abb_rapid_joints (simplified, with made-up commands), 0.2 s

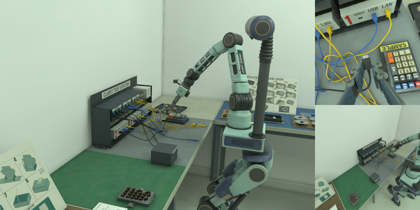R joints 61 17 33 123 21 17 -50, 503 -196 929, 51 1 -86, 1 -100 -1, 20. Torso joints 294. Base. Camera -85 1815 1536, 31 -91 -27, -94 -33 2
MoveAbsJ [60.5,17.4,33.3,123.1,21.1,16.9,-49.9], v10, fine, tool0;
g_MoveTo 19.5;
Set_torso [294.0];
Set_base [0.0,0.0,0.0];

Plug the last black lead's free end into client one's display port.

MoveAbsJ [60.5,17.3,33.3,123.2,21.1,16.8,-49.9], v40, fine, tool0;
g_MoveTo 0.0;
Set_base [0.4,-7.0,0.0];
